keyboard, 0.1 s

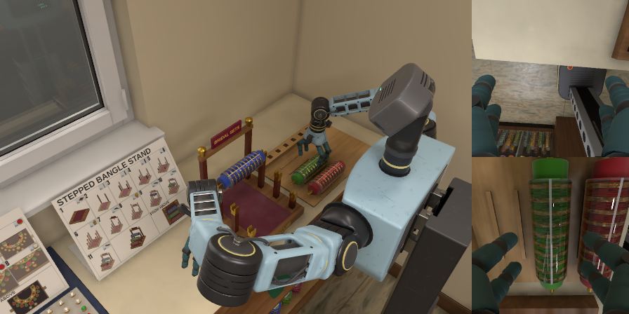R 298 1071 1212, 0 100 0, 72 0 -69, 68, tips 19 -42 131, 19 42 131, -19 42 131, -19 -42 131. L -76 918 656, 0 100 0, 64 0 77, 112, tips 19 66 131, 19 -66 131, -19 -66 131, -19 66 131. Base. Camera 1174, 0 66 75, 100 0 0

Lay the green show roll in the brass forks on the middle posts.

R> f10
